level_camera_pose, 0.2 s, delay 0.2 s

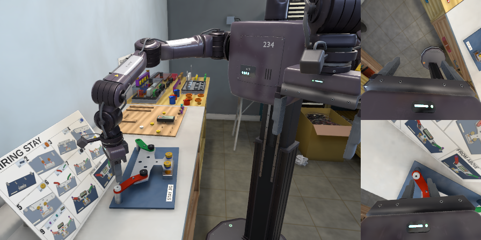R -220 471 656, 0 100 0, -51 0 86, 34. L 227 194 373, 0 100 0, -67 0 74, 110. Base. Camera 1441, -1 39 92, 100 2 0
R445618414500600500449500586034 L557549343500600500433500574110 B500500500

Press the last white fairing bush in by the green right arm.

R444616438500600500453500588034 L557548344500600500433500574110
